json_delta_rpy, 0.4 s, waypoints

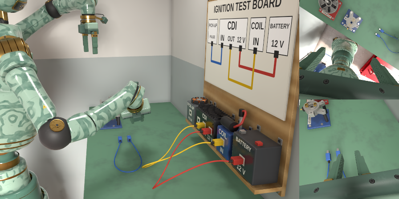R 492 -286 914, 40 60 -69, 90 -38 18, 28. L 412 -1 1176, 0 0 -100, 0 -100 0, 110. Base. Camera -9 -1230 1291, 49 83 -26, 86 -51 -1

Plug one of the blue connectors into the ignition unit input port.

{"right": {"position": {"x": -23.4, "y": 0.7, "z": -51.1}, "rotation": {"roll": 4.0, "pitch": 9.2, "yaw": 10.1}}, "left": {"position": {"x": 0.0, "y": -0.1, "z": 0.2}}, "base": {"forward": 0.0, "left": 0.2, "turn_left": 0.0}}
